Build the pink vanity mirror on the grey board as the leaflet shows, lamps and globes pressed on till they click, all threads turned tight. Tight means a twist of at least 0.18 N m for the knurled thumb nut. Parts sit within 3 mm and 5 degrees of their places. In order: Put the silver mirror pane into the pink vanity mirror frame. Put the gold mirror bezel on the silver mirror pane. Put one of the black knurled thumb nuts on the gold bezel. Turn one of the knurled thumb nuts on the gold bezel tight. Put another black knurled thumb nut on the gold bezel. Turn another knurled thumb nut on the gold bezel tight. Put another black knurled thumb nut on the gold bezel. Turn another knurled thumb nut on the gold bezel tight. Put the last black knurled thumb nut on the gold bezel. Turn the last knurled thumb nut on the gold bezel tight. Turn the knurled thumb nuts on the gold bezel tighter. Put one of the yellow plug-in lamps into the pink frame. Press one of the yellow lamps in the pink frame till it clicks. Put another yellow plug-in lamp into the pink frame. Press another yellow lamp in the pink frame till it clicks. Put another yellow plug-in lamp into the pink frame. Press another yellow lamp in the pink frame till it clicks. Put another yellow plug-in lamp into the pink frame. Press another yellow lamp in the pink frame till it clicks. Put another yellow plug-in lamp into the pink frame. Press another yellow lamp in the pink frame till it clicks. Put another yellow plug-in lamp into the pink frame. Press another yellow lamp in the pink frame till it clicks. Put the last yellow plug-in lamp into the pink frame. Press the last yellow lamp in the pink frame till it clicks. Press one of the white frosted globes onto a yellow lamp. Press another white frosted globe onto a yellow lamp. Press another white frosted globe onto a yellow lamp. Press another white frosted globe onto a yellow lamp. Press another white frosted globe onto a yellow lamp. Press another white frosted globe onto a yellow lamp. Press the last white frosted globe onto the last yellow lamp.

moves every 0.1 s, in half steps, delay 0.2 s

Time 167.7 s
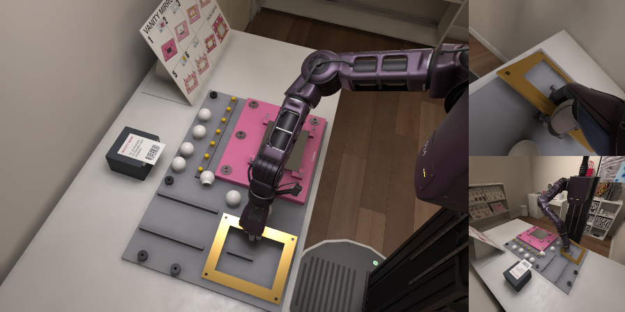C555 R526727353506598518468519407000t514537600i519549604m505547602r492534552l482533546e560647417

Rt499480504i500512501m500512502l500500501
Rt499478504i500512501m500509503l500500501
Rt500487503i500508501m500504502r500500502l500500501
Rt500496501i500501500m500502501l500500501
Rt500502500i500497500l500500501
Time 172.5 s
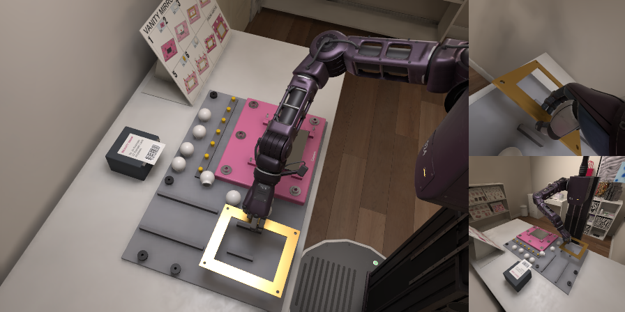C555 R526712352497600493468492406020t513524604i519557605m505556606r491535547l482535543e565643429

R529500542500530500500
R534500549498536500500
R533500551498538500500
R533500553498538500500
R533498551498538502500
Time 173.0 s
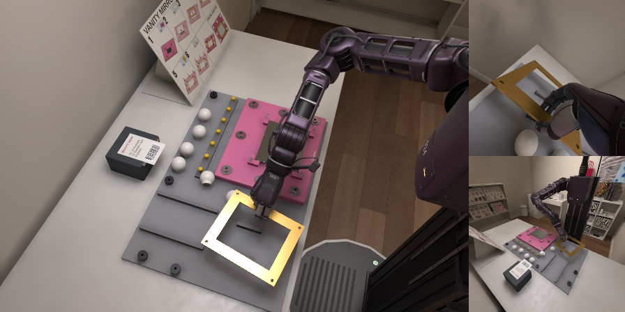C555 R531712361496600493448492415020t513524604i520557605m505557606r491536547l482535543e575648439

R535500551500538502500
R533500551500538500500
R533500551498538500500
R533500551498538502500
R533502551500538502500
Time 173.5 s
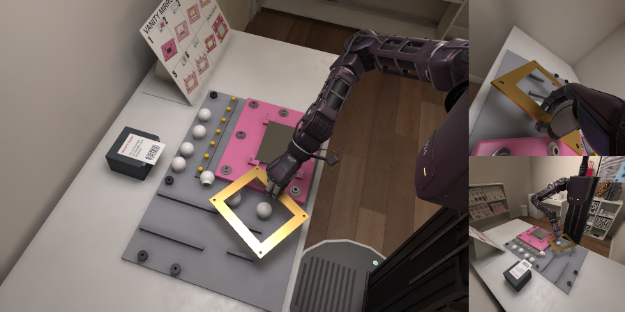C555 R540712376493600495422491438020t513524604i520557605m505557606r491536547l482535543e595656449

R533502551500538500500
R533500551500538500500e554496516
R533500551500538500500
R531500551500538500500
R531500551500538502500
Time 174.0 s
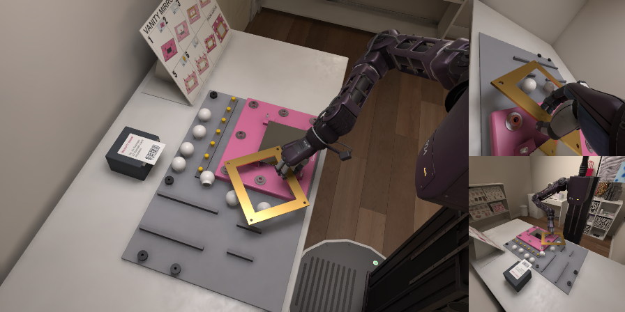C555 R549713390492600496405491469020t513524604i520557605m505557606r491536547l482535543e612658454

R533500553500538502500
R533500553500538500500
R531500551498538500500
R531500551500538500500t502526489
R528500544500534500500
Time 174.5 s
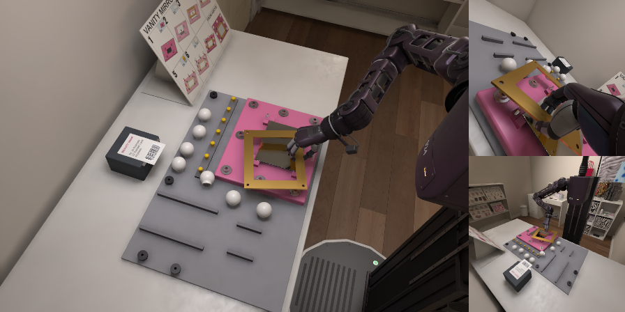C555 R557713404491600499400491503020t513524604i520557605m505557606r491536547l482535543e625655457

R520500534500526502500
R513500519502516502500
R505498507
R500498500
hold
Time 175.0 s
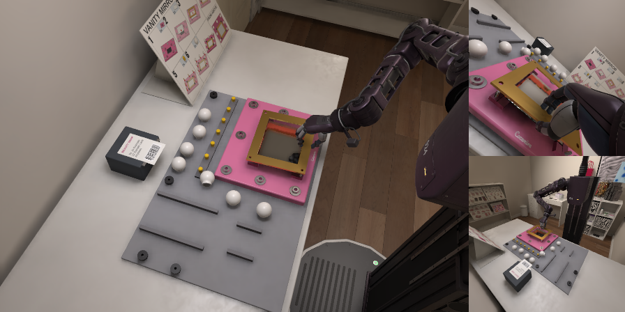C555 R564713415491600500405491530020t513524604i520557605m505557606r491536547l482535543e632652458

hold
R504506499499502504500
R506512499499502506500
R506508499499502504500
hold
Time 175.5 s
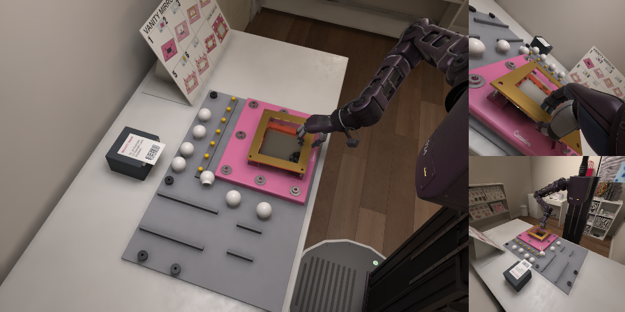C555 R564714415490599500405490531020t512524604i520556605m505557606r491536547l482535543e633653458

hold
hold
hold
hold
R498498500
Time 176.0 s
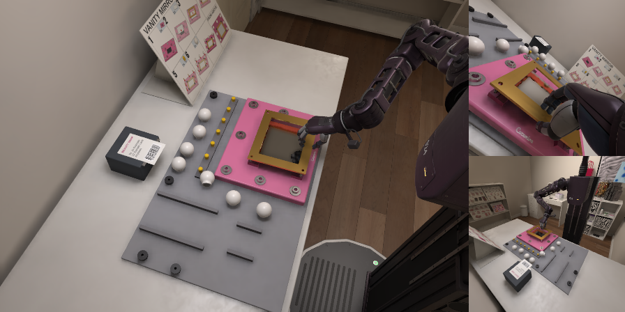C555 R565715416489599500406489532020t512524604i520556605m505557606r491536547l482535543e634653458

R496498499
hold
hold
hold
R503504496i497483494
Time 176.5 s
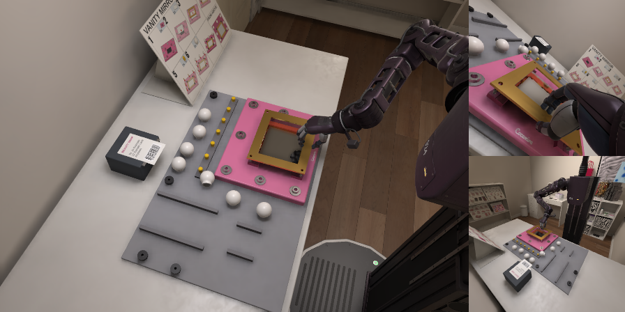C555 R565715416489599500406489532020t512524604i520556605m505557606r491536547l482535543e633653458

R503510496500500502500
R501514496
R500512498
R500510498502500502500
R500510498e496500501
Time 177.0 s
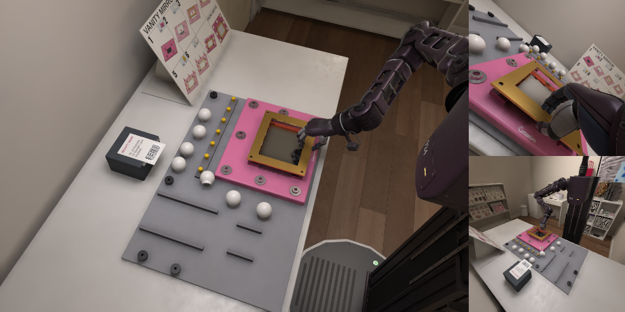C555 R565718415488599500406489532020t512524604i519556605m505556606r491536547l482535543e634654457

Re496498501
hold
hold
hold
R498500498500500500500t501514496i500491498m500492497
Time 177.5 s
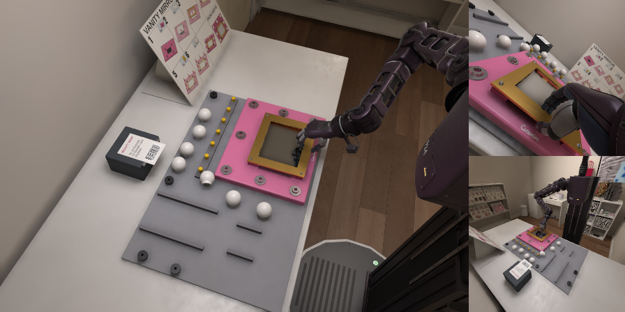C555 R565720415487599500406488532020t512524604i519556605m505556606r491536547l482535543e633654457

Rt501500500i500499500m500499500
Rt500498500i500502500m500502500
Rt500496500i499504500m500504500
Rt500495500i500506500m500505500r500500501l500500501
Ri501503500m500504500r500497503l501497503
R500500500t500497500r500499505l500499503
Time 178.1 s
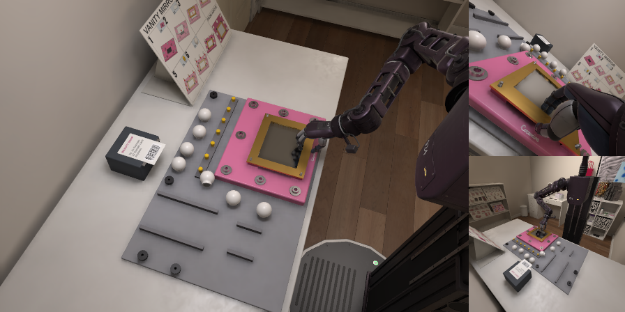C555 R565720415488599500406488532025t512521604i519558606m505558606r491536547l482535543e633654457

Rm501500499r500499503l500499505
R498488498r500500502l500500504
R496466497r500500502
R473454493i500501500m500501500l501499502
R436454482500498498500r500500502l500500501
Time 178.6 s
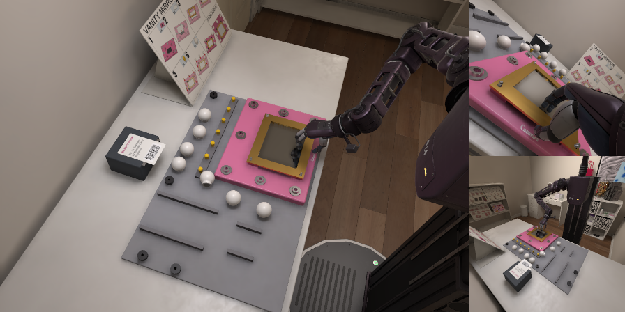C555 R565719415487599500406488532032t512517604i520562606m505562605r492534552l482533548e633654457

R407460475501496496500r500500502l500500501
R397464473501496496500
R397466473501496496500e408514481
R397464473501496496500r500500501
R399464473501496496500
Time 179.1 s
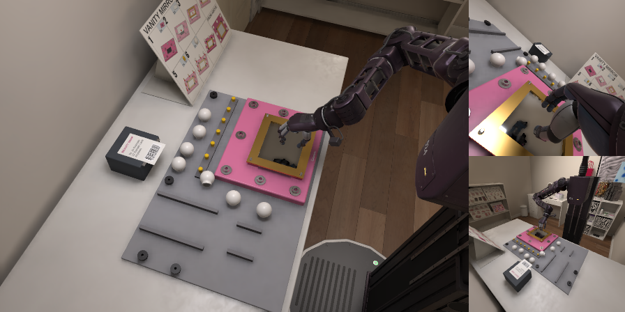C555 R548708411489599500405490530033t512517604i520562606m505563605r492534555l482533550e620657455

R399464473500496498500
R399464473500496498500
R399464473500496498500e411474467
R400464471500496498500e409460467
R399464473500496498500e416462460
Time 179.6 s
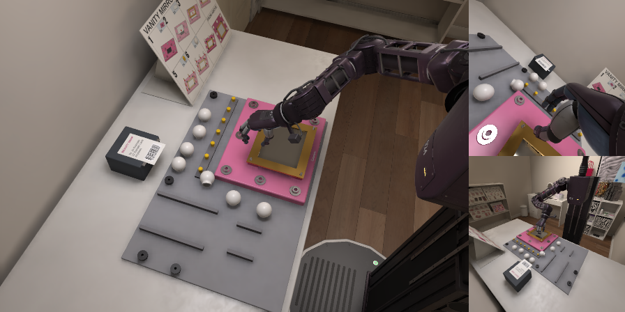C555 R521699405493600500404493526033t512517604i520563606m505563605r492534555l482533550e595658447

R399462473500496498500
R401464473500496498500
R399464473500496498500
R399464473500496498500
R400464471500496498500
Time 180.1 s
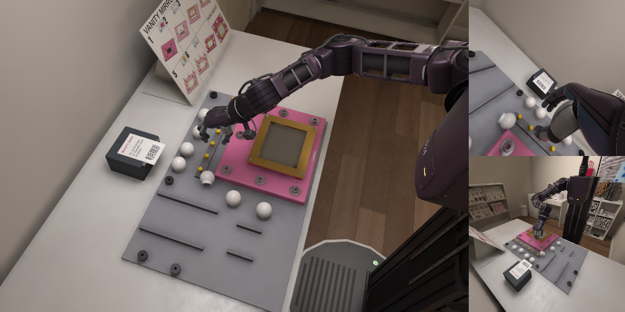C555 R494690398497600500403497523033t512517604i520563606m505563605r492534555l482533550e572649435

R401466473500496498500
R413468476
R435476480502498500500
R461486489502498500500
R484494497
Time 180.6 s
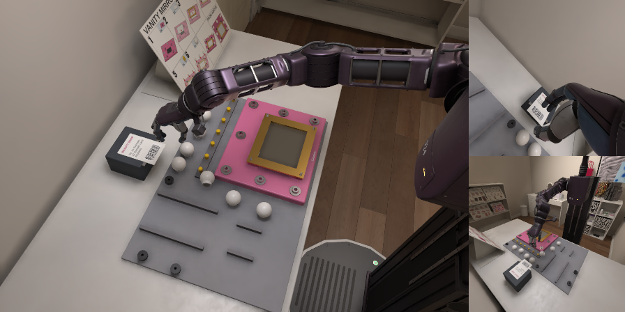C555 R468681392500600499402500519033t512517604i520563606m505563605r492534555l482533550e555638412

hold
hold
hold
hold
hold
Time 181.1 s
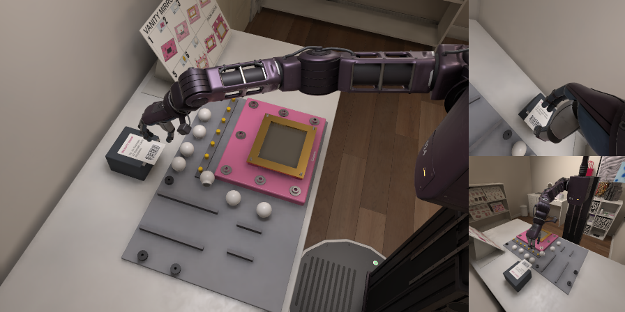C555 R463679391500600500402500518033t512517604i520563606m505563605r492534555l482533550e552634403

R504498499e499492508
Re501494508
R502498498
hold
hold
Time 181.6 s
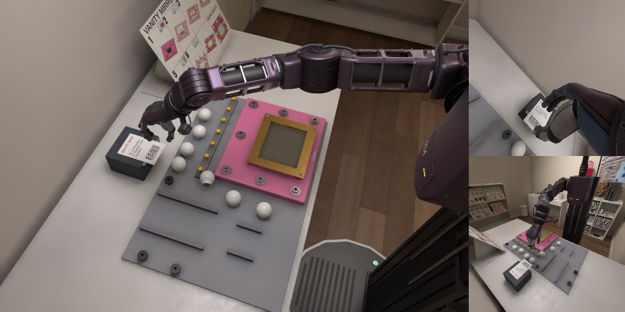C555 R463679391500600500402500518033t512517604i520563606m505563605r492534555l482533550e552633404

hold
R502506498e500508500
R502518498e500520500
R502530498e500532500
R502542498e500540498
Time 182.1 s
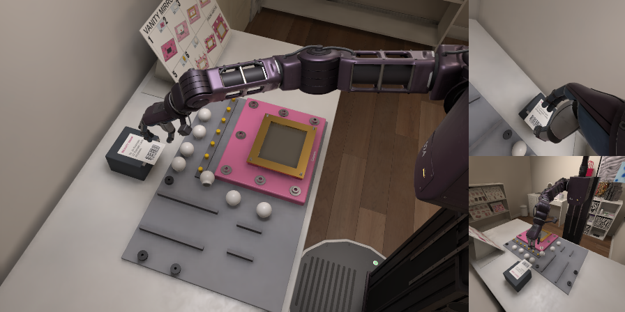C555 R463680390500600500402500518033t512517604i520563606m505563605r492534555l482533550e552634404

R502550498e501544496
R502546498e501542496
R500532498e500534498
R500532498e498534500
R502540498e500542500
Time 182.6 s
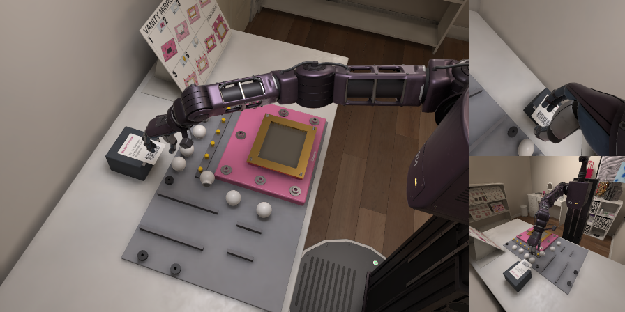C555 R463692391500600500402500518033t512517604i520563606m505563605r492534555l482533550e552644403

R502540498e500542500
R502538498e500542500
R500538498e500540500
R502542498e500544500
R500538498e500540500
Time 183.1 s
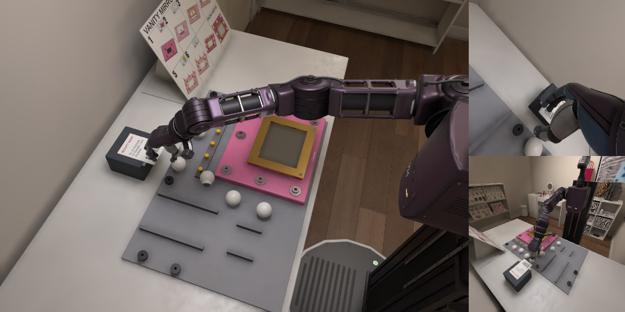C555 R463702391500600500402500518033t512517604i520563606m505563605r492534555l482533550e552654403

R502542498e500544498
R502538498e500540498
R502534498e500534500
R500528498e498532502
R500522498e500530502
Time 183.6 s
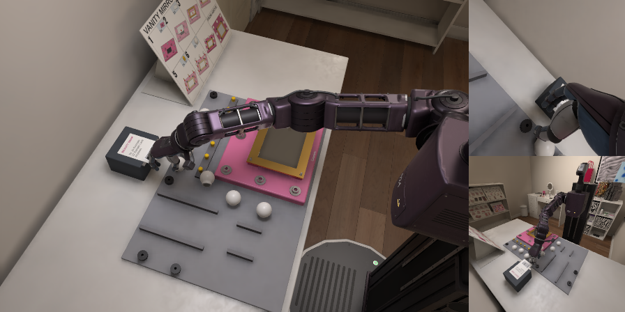C555 R463713390500600500402500518033t512517604i520563606m505563605r492534555l482533550e552666403

R502516498
hold
hold
R504530499m500501501
R508548499499500494500e501512496
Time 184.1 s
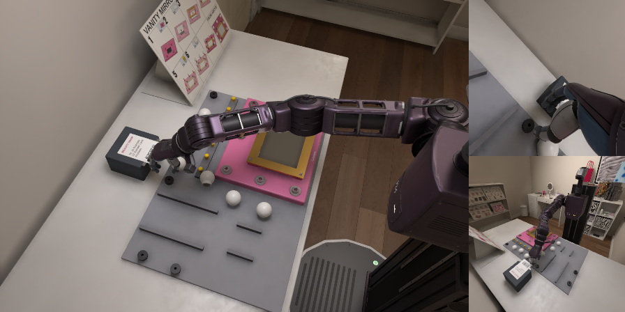C555 R463715390498600500402498518033t512517604i520563606m505562605r492534555l482533550e552671404

R510568500e498514491
R501566504499502494500m500504502e499514484
R501554508m499504502
R504538509m499503501
R505522507
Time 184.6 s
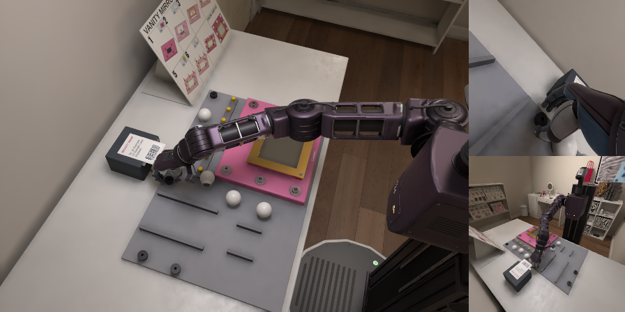C555 R464726389501600500402501518033t512517604i520563606m506562606r492534555l482533550e552673403

Rm499501500
Rt500504501i500494500m500495500
hold
Rt500504500m500494500
Rt500506500i500492500m499494500
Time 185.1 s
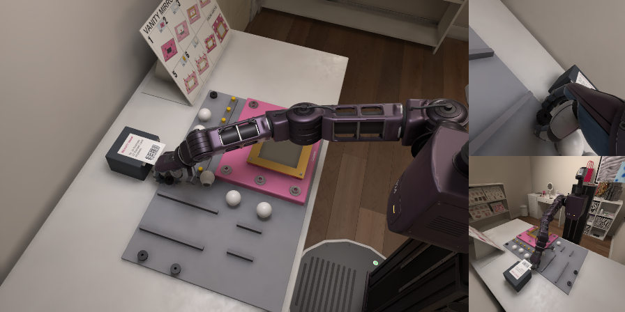C555 R464729391500600500402500518032t512518605i520562606m506563606r492534555l482533550e552675401

R506512499i500492499m499494499
Rt500505500i500491499m499493499
Rt500502500i499489499m500494500
Rt500499500m500499500
Ri499489498
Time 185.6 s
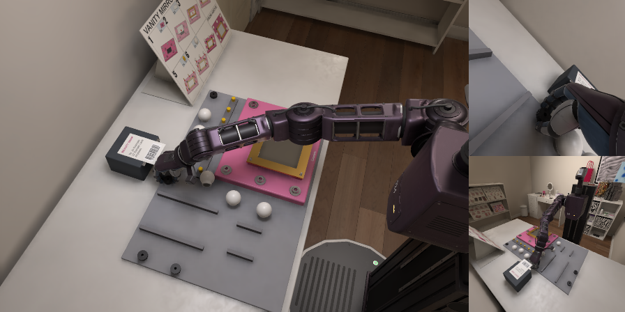C555 R464729391500600500402500519023t512524605i521561607m505557605r492534555l482533550e552675401

Ri499486498
hold
hold
Ri498484498
Ri498484498
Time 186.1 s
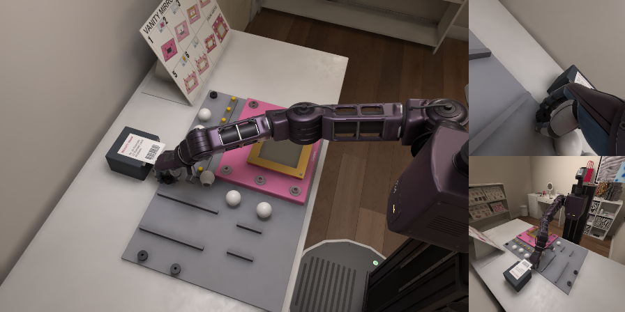C555 R463728391499600500402499519023t512522605i522559608m505556606r492534555l482533550e552675401

Rt500503499i498485497m500499499
Rt501508498i497486496m500496499r500500499
Rt501513496i497487495m500495498r500500498l501500498
Rt502517495m500494498
Rt502516496i498488495m500495498r500500497
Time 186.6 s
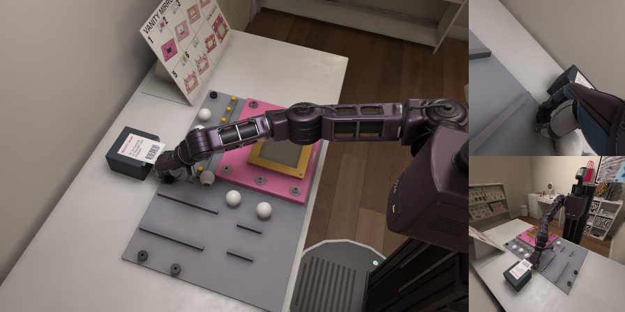C555 R463729391500600500402500519020t512522605i521553608m505555605r492534555l482533550e552675401

Rt502513497i497484495m500493498l501500498
Rr500500498
Rr500500498l500500498
hold
R507510495r500500498l500500498
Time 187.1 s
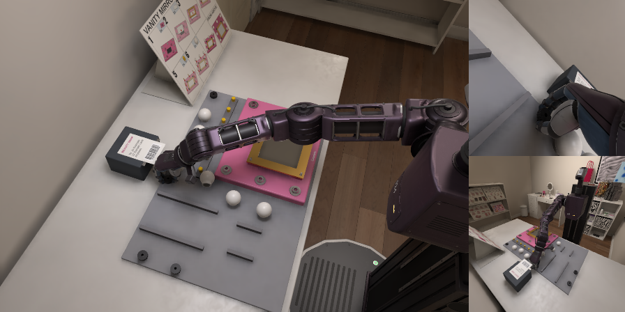C555 R463728391500600500402500519018t513524604i522555608m505555605r492534552l483533547e552675401

R507500495
R507490495r500500498l500501498
R507480497i497488496r500501498
R504480499
R502488498t503515496i497491497l500501499
R500496498
